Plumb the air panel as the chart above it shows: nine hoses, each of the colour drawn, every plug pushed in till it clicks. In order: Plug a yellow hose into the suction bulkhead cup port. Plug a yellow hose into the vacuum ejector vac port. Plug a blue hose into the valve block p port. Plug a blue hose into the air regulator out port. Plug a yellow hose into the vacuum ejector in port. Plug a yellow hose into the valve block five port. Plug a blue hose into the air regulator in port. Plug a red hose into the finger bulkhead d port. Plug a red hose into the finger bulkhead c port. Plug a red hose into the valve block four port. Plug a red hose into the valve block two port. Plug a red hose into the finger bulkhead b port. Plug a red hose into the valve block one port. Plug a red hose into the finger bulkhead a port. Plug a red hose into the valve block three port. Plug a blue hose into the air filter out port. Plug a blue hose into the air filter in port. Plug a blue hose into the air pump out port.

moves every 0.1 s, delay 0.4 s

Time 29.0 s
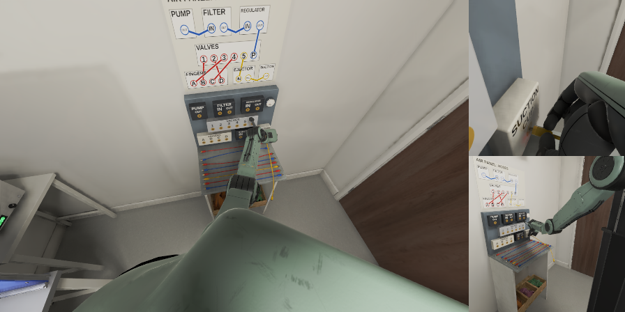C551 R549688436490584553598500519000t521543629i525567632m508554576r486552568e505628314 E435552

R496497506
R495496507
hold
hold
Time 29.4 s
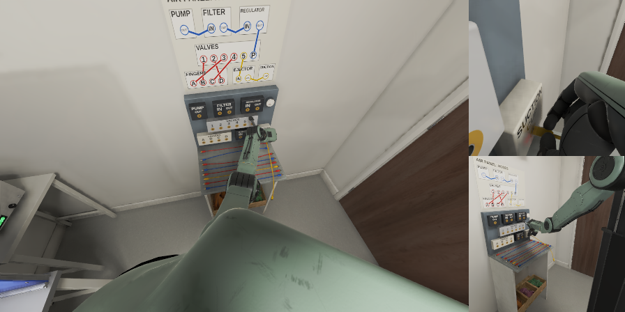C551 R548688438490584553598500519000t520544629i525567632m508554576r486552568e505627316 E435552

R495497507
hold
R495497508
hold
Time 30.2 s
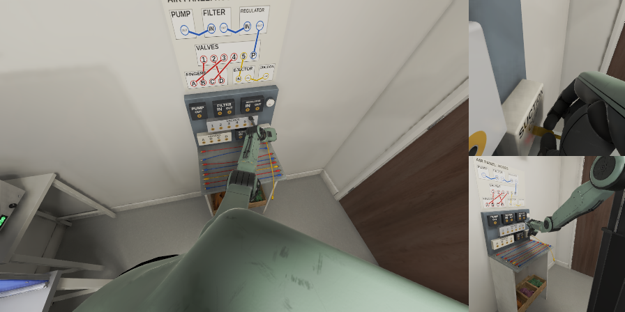C551 R548688438490584553598500518000t520544628i525567632m508554576r486552568e505626317 E435552

Rt500499500i500501500
R497497501
R498494498t500498500i500500499
R501488495t500498500i500500499
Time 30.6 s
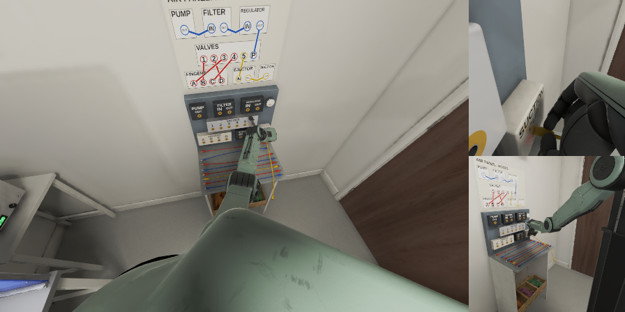C551 R548688437490584553598500519000t520544628i524568632m508554576r486552568e505627315 E435552

R503485491t500495500i500504499m500500501r500500501
R503484488t502495500i500506499m500499506r500498505
R502490491t502497500m500500507r500497508
Ri500502499m500500507r500497508
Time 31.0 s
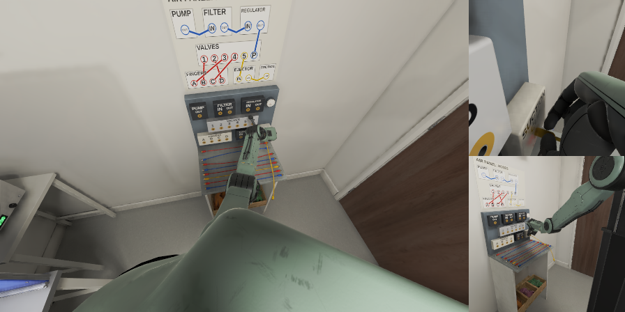C551 R548685437490584553598500519000t519542629i524570632m508554576r486552568e505629314 E435552

R500500500t501500500i500500499m500500507r500499506
R499500500m500499506r500500504
R499500500
R499499498500499498500t500498500i499502500m500500502
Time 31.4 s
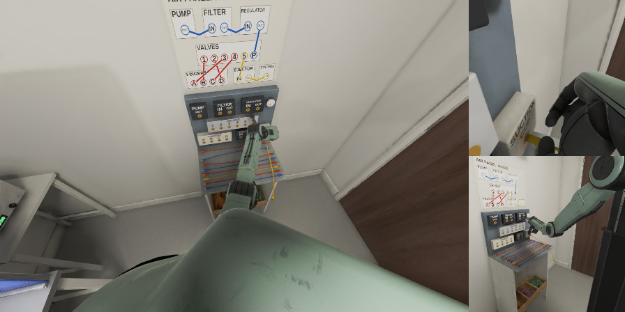C551 R549680434490584553598500519007t521538629i524575631m508553583r486549575e505633310 E435552

R500499486498493493500t500497500
R500499473496487487500
R500499467495484485500i500501500
R499498464494482483500
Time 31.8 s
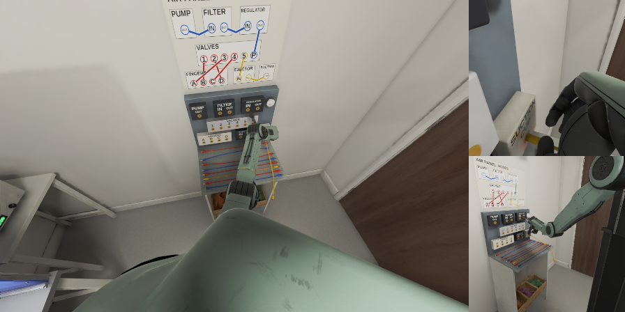C551 R549680433490584553598499520007t522537628i524575630m508552589r486549579e504634310 E435552

R499498460493480480500
R499499457493478479500
R499499457493478480500
R498499458493479480500
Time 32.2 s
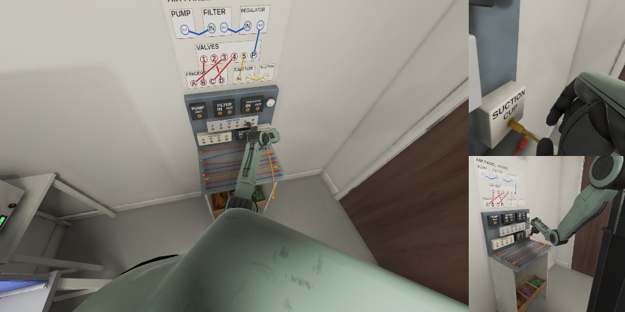C551 R549680420498589545589481542011t522535628i523577631m508553589r486549579e502647295 E435552

R499499459493479480500
R499500460493480481500
R499499461494481482500
R499500461494481482500
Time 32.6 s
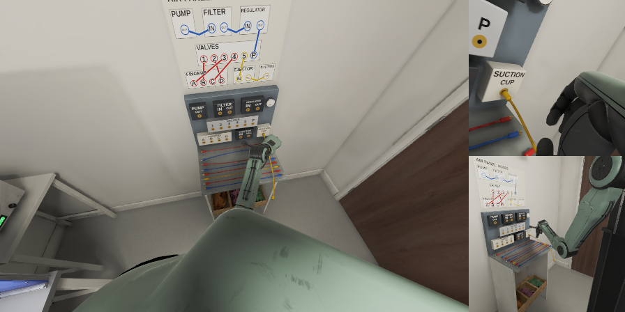C551 R548679401514592536561463570011t522535628i523577631m508553589r486549579e499658276 E435552

R499500462494481482500
R499500463493481483500
R499502465493482483500
R499507468494482483500
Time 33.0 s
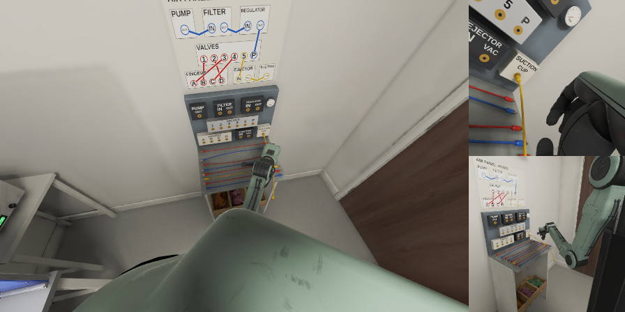C551 R548679384530589534526458587011t522535628i523577631m508553589r486549579e496663260 E435552

R499511470494482483500
R500514473494482483500
R499520478493482483500
R499526481493482483500
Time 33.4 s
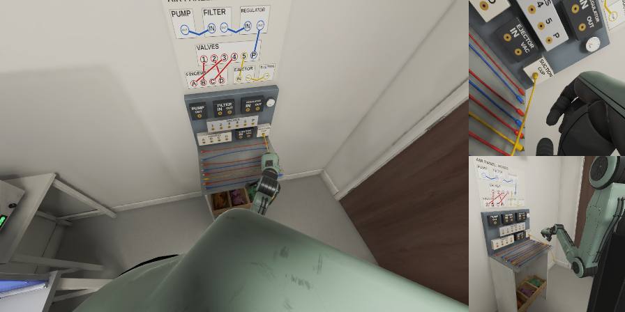C551 R548679368543583536490465593011t522535628i523577631m508553589r486549579e492666247 E435552

R499530484494482482500
R500535488494482482500
R500539491493482482500
R500541492493481482500
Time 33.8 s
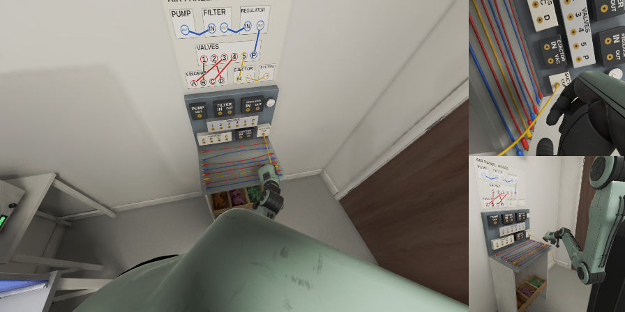C551 R548687359553574542457481588011t522535628i523577631m508553589r486549579e488667239 E435552

R499542493493481482500
R500543493493481482500
R500534494495485486500
R500516497498492493500
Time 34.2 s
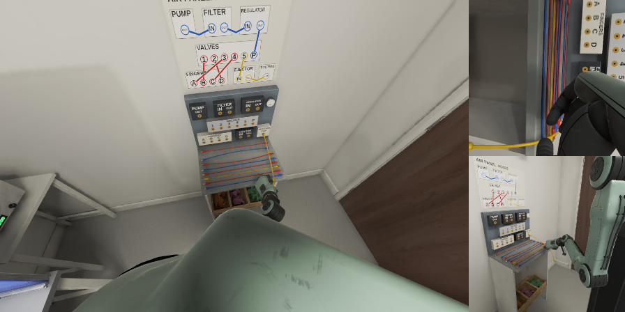C551 R548703354559562551432504573011t522535628i523577631m508553589r486549579e486667236 E435552

hold
R499500500499500500500
hold
R500500500
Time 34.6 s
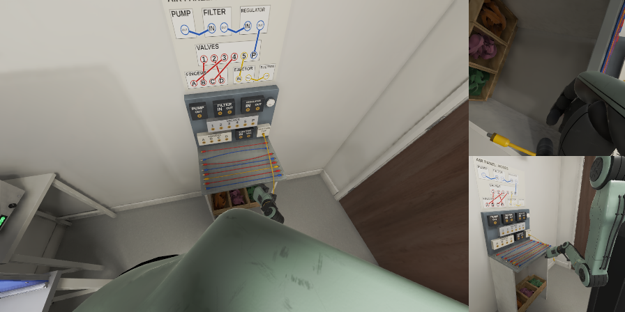C551 R548717353559554560421524556011t522535628i523577631m508553589r486549579e486667237 E435552

hold
hold
R500500499
hold
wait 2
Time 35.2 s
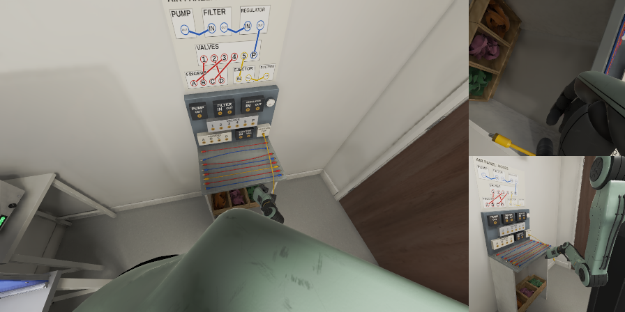C551 R548717352559554560421524556011t522535628i523577631m508553589r486549579e486667237 E435552

R514511495505498501500
R528522491510496502500
R525518492509497501500
R512507497
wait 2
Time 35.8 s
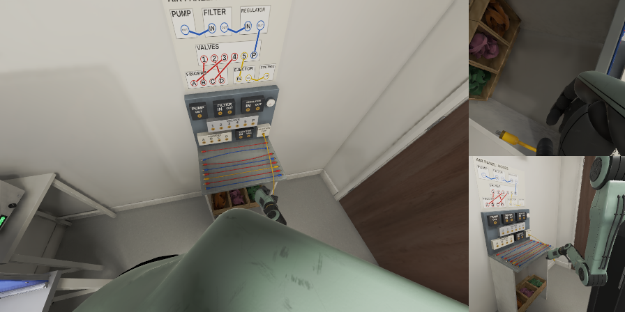C551 R554722351556551565419519555011t522535628i523577631m508553589r486549579e488667239 E435552

R499500500500500500500
R500500500
R501501501
R502504506498501500500
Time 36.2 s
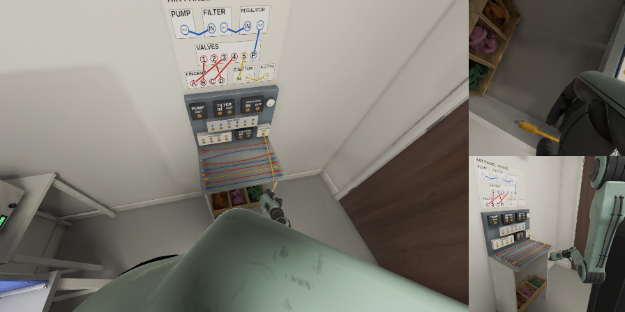C551 R557723350556548568418517555011t522535628i523577631m508553589r486549579e490666240 E435552

R503508510497502501500
R503510511497501501500
R503511507498501501500
R502510503
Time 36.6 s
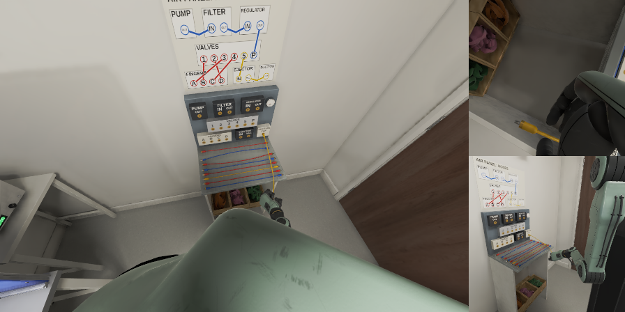C551 R557724351556549567418517555011t522535628i523577631m508553589r486549579e490666241 E435552

R500510499
hold
hold
R501500500
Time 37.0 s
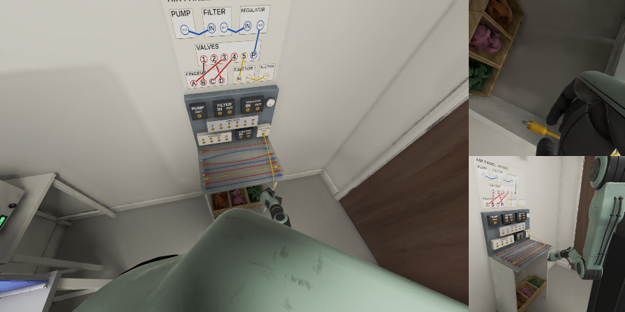C551 R558729354556552564419518556011t522535628i523577631m508553589r486549579e493666244 E435552

hold
R500500500t500502500i500498500
Rt500505500i500495500
hold
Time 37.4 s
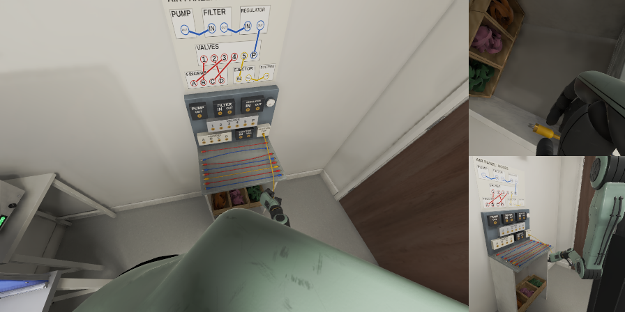C551 R558730354556552564419518556011t522535628i523577631m508553589r486549579e494666244 E435552

Ri501495500
Ri501495500
Rt500501500i500495500
Rt500502500i500495500
Rt500499500i500499500
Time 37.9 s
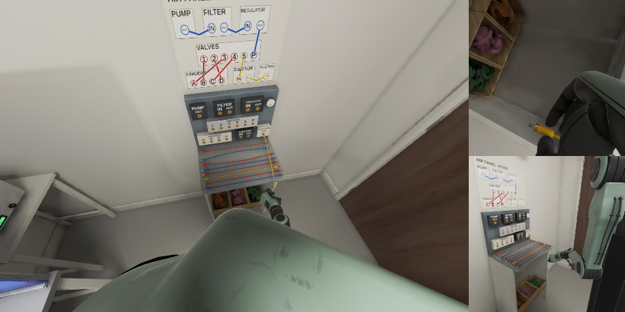C551 R558730354556552565419518556004t522539628i524573631m508553589r486549579e494666244 E435552

Rt501505497i501495496m500500498r500500499
Rt502511494i502489493m500500496r500500496
Rt502515492i503486491
Ri503488493m500500496r500500496
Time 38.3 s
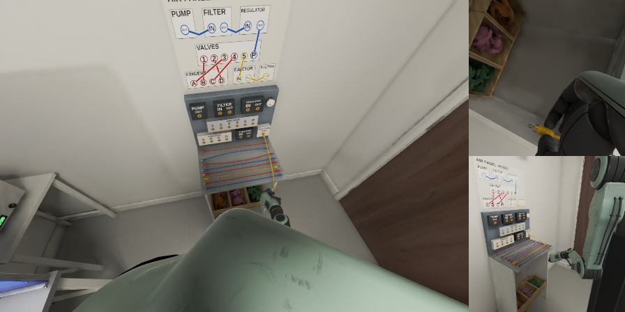C551 R558730354556552565419518556001t522540629i524568631m508553589r486549579e494666244 E435552

Rt502515493i503487493m500500496r500500497
Rt502515494m500500496r500500497
Rm500500496r500501497
Rm500500496r500501497
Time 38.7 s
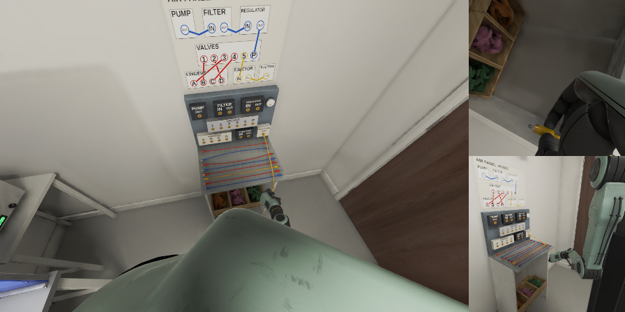C551 R558730354556552565419518556000t522542627i525566629m508553586r486549576e494666244 E435552

hold
Rt504514493m500500497r500501497
R500498500
R500493499m500501498r500501498
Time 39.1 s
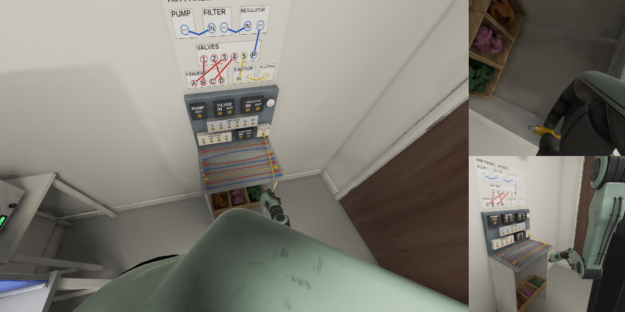C551 R558730354556552565419518556000t521542628i525566630m508553580r486549572e494666244 E435552

R500486498
R501478497
R501475496
R501484497
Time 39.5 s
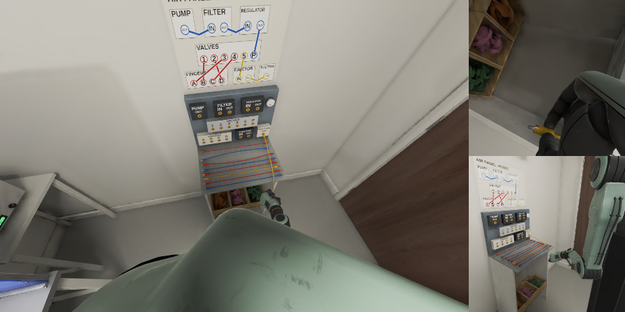C551 R558730354556552565419518556000t522542628i525566630m508553577r486551568e493666244 E435552

hold
hold
R500500501
R499497501499501501500
